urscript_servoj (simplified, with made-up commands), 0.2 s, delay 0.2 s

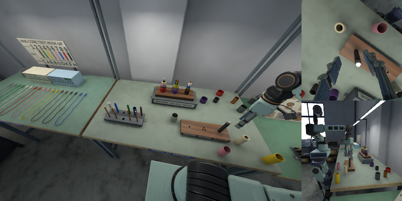R joints 97 70 97 107 -69 91 -38, 371 -299 1058, 0 0 -100, -76 65 0, 60. Torso joints 418. Base. Head 10 48. Camera -2 150 1553, 66 12 -74, 17 -98 0
servoj([1.6958, 1.2237, 1.7011, 1.8709, -1.2008, 1.5858, -0.6647])
rq_move(144)
set_torso([0.418])
set_base([0.000, 0.000, 0.0000])
set_head([0.1757, 0.8354])

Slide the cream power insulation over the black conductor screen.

servoj([1.7869, 1.3042, 1.6395, 1.8082, -1.2946, 1.5740, -0.8342])
set_head([0.1783, 0.8343])
